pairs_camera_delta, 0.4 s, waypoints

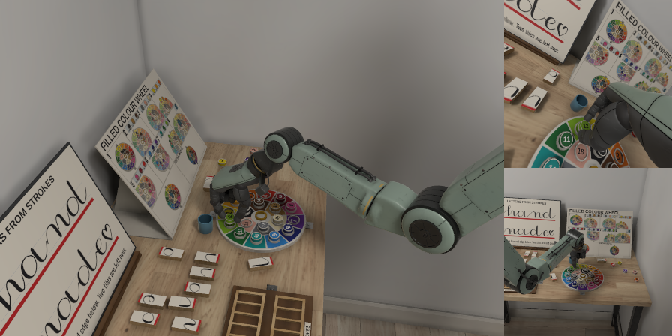R -56 118 1144, -2 81 59, -92 -24 30, 10, tips 20 36 148, 21 76 150, 8 54 76, -13 52 68. Base. Camera 815, 2 -81 -59

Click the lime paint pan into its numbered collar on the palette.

position x=+0 y=+7 z=+5 grip=-10 thumb thumb_x=+1 thumb_y=+12 thumb_z=-3 index index_x=+1 index_y=-11 index_z=-3 middle middle_x=+0 middle_y=-1 middle_z=+0 ring ring_x=+0 ring_y=+0 ring_z=+0 | base forward=+0 left=+0 turn_left=+0.0
